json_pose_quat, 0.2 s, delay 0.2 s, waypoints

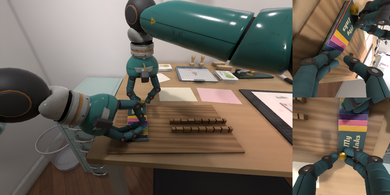R 525 2 47, 1 0 -100, -14 99 0, 12, tips 0 -15 146, 12 14 146, -12 14 147. L 425 16 43, 39 -66 -64, 42 -50 76, 8, tips 0 13 145, 12 -12 146, -12 -12 147. Base. Head -1 35. Camera 195 -2 286, 82 -1 -57, -2 -100 0
{"right": {"position": [0.525, 0.002, 0.047], "rotation": [0.003, -0.069, 0.998, -0.002], "gripper": 0.012, "thumb": [0.000, -0.015, 0.146], "index": [0.012, 0.014, 0.146], "middle": [-0.012, 0.014, 0.147]}, "left": {"position": [0.425, 0.016, 0.043], "rotation": [0.413, 0.861, 0.286, 0.087], "gripper": 0.008, "thumb": [0.000, 0.013, 0.145], "index": [0.012, -0.012, 0.146], "middle": [-0.012, -0.012, 0.147]}, "base": [0.000, 0.000, 0.000], "head": [-0.017, 0.609]}

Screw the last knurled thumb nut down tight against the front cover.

{"right": {"position": [0.526, 0.003, 0.049], "rotation": [0.000, -0.518, 0.855, -0.002], "gripper": 0.020, "thumb": [0.000, -0.018, 0.146], "index": [0.012, 0.018, 0.146], "middle": [-0.012, 0.019, 0.147]}, "left": {"position": [0.424, 0.017, 0.040], "rotation": [0.412, 0.861, 0.286, 0.086], "gripper": 0.011, "index": [0.012, -0.018, 0.148], "middle": [-0.012, -0.013, 0.146]}, "base": [-0.001, 0.000, 0.000], "head": [-0.027, 0.599]}
